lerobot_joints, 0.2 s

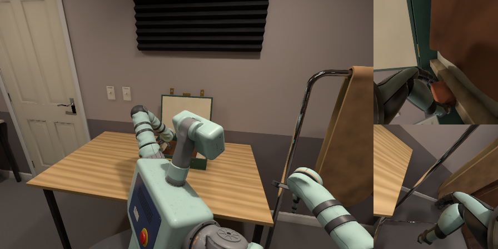R joints 87 82 -46 128 99 -90 82, 524 -188 181, 9 2 -100, 96 26 9, 70, tips 13 -2 105, 18 80 105, 4 81 105. L joints 32 128 -62 109 73 -71 89, 294 714 69, -56 46 -69, -64 -77 0, 53, tips 12 -6 105, 17 -72 105, 3 -72 105. Torso joints 121. Base. Camera -102 -437 703, 46 81 -37, 87 -49 1
{"right_j1.pos": 86.9, "right_j2.pos": 81.7, "right_j3.pos": -45.8, "right_j4.pos": 127.8, "right_j5.pos": 98.5, "right_j6.pos": -89.7, "right_j7.pos": 81.6, "right_grip.pos": 87, "right_thumb_x.pos": 12.8, "right_thumb_y.pos": -1.9, "right_thumb_z.pos": 104.5, "right_index_x.pos": 17.9, "right_index_y.pos": 80.4, "right_index_z.pos": 105.0, "right_middle_x.pos": 3.6, "right_middle_y.pos": 80.9, "right_middle_z.pos": 105.3, "left_j1.pos": 32.0, "left_j2.pos": 128.5, "left_j3.pos": -62.2, "left_j4.pos": 109.1, "left_j5.pos": 72.5, "left_j6.pos": -70.9, "left_j7.pos": 89.0, "left_grip.pos": 66, "left_thumb_x.pos": 12.3, "left_thumb_y.pos": -6.0, "left_thumb_z.pos": 104.5, "left_index_x.pos": 17.5, "left_index_y.pos": -71.6, "left_index_z.pos": 105.1, "left_middle_x.pos": 3.1, "left_middle_y.pos": -72.0, "left_middle_z.pos": 105.1, "t1.pos": 120.9, "forward.pos": 0.0, "left.pos": 0.0, "turn_left.pos": 0.0}

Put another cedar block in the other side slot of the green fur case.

{"right_j1.pos": 86.9, "right_j2.pos": 81.7, "right_j3.pos": -45.8, "right_j4.pos": 127.8, "right_j5.pos": 98.5, "right_j6.pos": -89.7, "right_j7.pos": 81.7, "right_grip.pos": 87, "right_thumb_x.pos": 12.9, "right_thumb_y.pos": -1.9, "right_thumb_z.pos": 104.6, "right_index_x.pos": 17.9, "right_index_y.pos": 80.4, "right_index_z.pos": 105.0, "right_middle_x.pos": 3.6, "right_middle_y.pos": 81.0, "right_middle_z.pos": 105.4, "left_j1.pos": 31.9, "left_j2.pos": 128.3, "left_j3.pos": -62.1, "left_j4.pos": 109.0, "left_j5.pos": 72.5, "left_j6.pos": -70.9, "left_j7.pos": 89.0, "left_grip.pos": 49, "left_thumb_x.pos": 12.2, "left_thumb_y.pos": -13.4, "left_thumb_z.pos": 104.5, "left_index_x.pos": 17.5, "left_index_y.pos": -67.0, "left_index_z.pos": 105.1, "left_middle_x.pos": 3.2, "left_middle_y.pos": -69.4, "left_middle_z.pos": 105.1, "t1.pos": 120.9, "forward.pos": 0.0, "left.pos": -0.1, "turn_left.pos": 0.0}
